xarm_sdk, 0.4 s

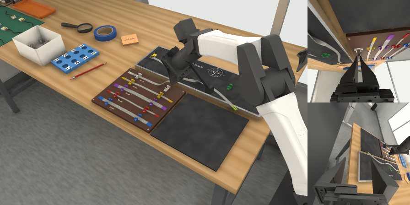R 231 -108 939, 30 80 -52, 87 0 50, 75. L 613 78 861, 64 4 -77, -6 100 1, 7. Camera 165 659 1498, 49 -51 -71, -76 -64 -7
right.set_servo_cartesian([231.2, -108.4, 938.9, 136.5, -43.8, 123.3])
right.set_gripper_position(850)
left.set_servo_cartesian([612.9, 78.2, 861.1, 179.4, 39.8, -177.1])
left.set_gripper_position(83)

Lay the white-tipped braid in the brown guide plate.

right.set_servo_cartesian([231.3, -108.5, 938.8, 136.5, -43.8, 123.3])
left.set_servo_cartesian([609.1, 77.5, 856.7, 179.5, 39.4, -176.8])
left.set_gripper_position(80)
